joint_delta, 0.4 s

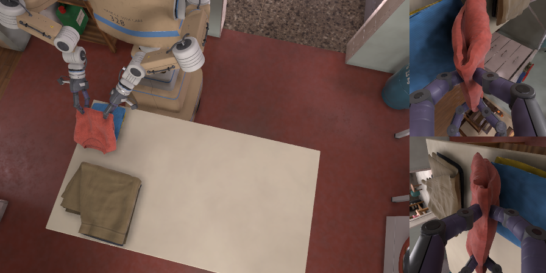R joints 118 15 -111 113 -66 -30 3, 516 -110 148, 73 12 -68, -68 -1 -73, 2, tips 0 -1 144, 0 18 145. L joints 115 13 -115 107 -35 -30 -13, 515 -5 148, 65 -46 -60, 68 1 73, 2, tips 0 1 144, 0 -18 145. Torso joints 432. Base. Camera 811 497 1263, -27 -6 -96, -24 97 0

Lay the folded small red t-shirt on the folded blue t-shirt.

R482480483551473440575498t500525482i500461477 L479491488544498426514498t500475483i500539478 B500500500
